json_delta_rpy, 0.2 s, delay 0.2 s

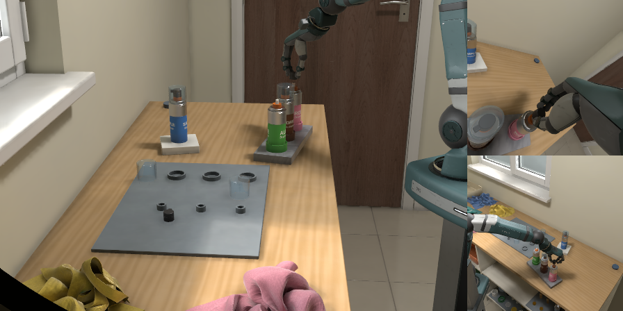R 196 -503 989, 10 1 -100, 10 -100 0, 19, tips 15 28 124, 24 58 125, 7 65 125. Base. Camera 1145 991 1411, -42 -83 -35, -89 46 -1

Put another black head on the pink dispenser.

{"arm": {"position": {"x": -0.7, "y": -0.6, "z": -1.6}, "grip": 0.04}}
